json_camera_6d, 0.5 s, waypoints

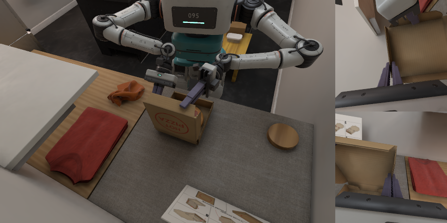R -67 -2 758, -28 96 5, -90 -28 33, 2. L 58 -18 621, -63 68 -37, 12 56 82, 8. Base. Camera 770, -11 -58 -81
{"right": {"position": [-0.067, -0.002, 0.758], "rotation": [-0.329, -0.043, -0.943, -0.903, -0.279, 0.328], "gripper": 0.002}, "left": {"position": [0.058, -0.018, 0.621], "rotation": [-0.768, -0.472, 0.432, 0.121, 0.555, 0.823], "gripper": 0.008}, "base": [0.000, 0.000, 0.000]}

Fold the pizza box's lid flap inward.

{"right": {"position": [-0.067, -0.002, 0.758], "rotation": [-0.328, -0.046, -0.943, -0.902, -0.282, 0.327], "gripper": 0.000}, "left": {"position": [0.059, -0.013, 0.627], "rotation": [-0.765, -0.420, 0.488, -0.005, 0.763, 0.647], "gripper": 0.008}, "base": [0.000, 0.000, 0.000]}
